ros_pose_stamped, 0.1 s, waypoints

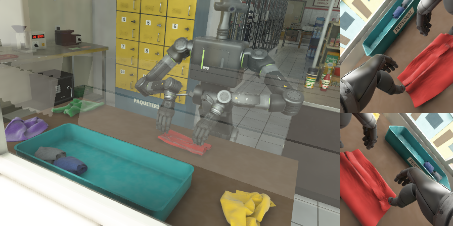R 422 -79 872, 1 0 -100, 97 25 1, 52, tips 15 13 125, 21 80 126, 4 80 126, -13 79 122, -28 86 110. L 431 106 871, 1 0 -100, -94 33 -1, 57, tips 15 -10 125, 21 -83 126, 4 -81 125, -13 -82 122, -27 -88 109. Base. Camera 1541 459 1463, -84 -40 -38, -46 88 9
right_pose: {position: {x: 0.4224, y: -0.0793, z: 0.8719}, orientation: {x: 0.611, y: 0.792, z: 0.005, w: 0.004}}
right_gripper: {position: 0.0521}
right_thumb: {thumb_x: 0.0150, thumb_y: 0.0128, thumb_z: 0.1245}
right_index: {index_x: 0.0210, index_y: 0.0801, index_z: 0.1256}
right_middle: {middle_x: 0.0041, middle_y: 0.0797, middle_z: 0.1257}
right_ring: {ring_x: -0.0126, ring_y: 0.0792, ring_z: 0.1217}
right_little: {little_x: -0.0275, little_y: 0.0859, little_z: 0.1097}
left_pose: {position: {x: 0.4312, y: 0.1062, z: 0.8710}, orientation: {x: -0.578, y: 0.816, z: -0.003, w: 0.001}}
left_gripper: {position: 0.0574}
left_thumb: {thumb_x: 0.0152, thumb_y: -0.0098, thumb_z: 0.1248}
left_index: {index_x: 0.0211, index_y: -0.0831, index_z: 0.1258}
left_middle: {middle_x: 0.0042, middle_y: -0.0812, middle_z: 0.1255}
left_ring: {ring_x: -0.0128, ring_y: -0.0815, ring_z: 0.1217}
left_little: {little_x: -0.0273, little_y: -0.0879, little_z: 0.1088}
base: {forward: 0.0000, left: 0.0000, turn_left: 0.000}

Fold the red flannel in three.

right_pose: {position: {x: 0.4227, y: -0.0787, z: 0.8673}, orientation: {x: 0.608, y: 0.794, z: 0.003, w: 0.001}}
right_gripper: {position: 0.0259}
right_thumb: {thumb_x: 0.0150, thumb_y: 0.0249, thumb_z: 0.1245}
right_index: {index_x: 0.0210, index_y: 0.0638, index_z: 0.1257}
right_middle: {middle_x: 0.0041, middle_y: 0.0633, middle_z: 0.1257}
right_ring: {ring_x: -0.0126, ring_y: 0.0637, ring_z: 0.1217}
right_little: {little_x: -0.0275, little_y: 0.0718, little_z: 0.1092}
left_pose: {position: {x: 0.4321, y: 0.1037, z: 0.8664}, orientation: {x: -0.573, y: 0.820, z: -0.001, w: 0.000}}
left_gripper: {position: 0.0319}
left_thumb: {thumb_x: 0.0152, thumb_y: -0.0220, thumb_z: 0.1248}
left_index: {index_x: 0.0211, index_y: -0.0672, index_z: 0.1258}
left_middle: {middle_x: 0.0042, middle_y: -0.0652, middle_z: 0.1255}
left_ring: {ring_x: -0.0128, ring_y: -0.0656, ring_z: 0.1217}
left_little: {little_x: -0.0273, little_y: -0.0710, little_z: 0.1092}
base: {forward: -0.0008, left: 0.0000, turn_left: 0.000}
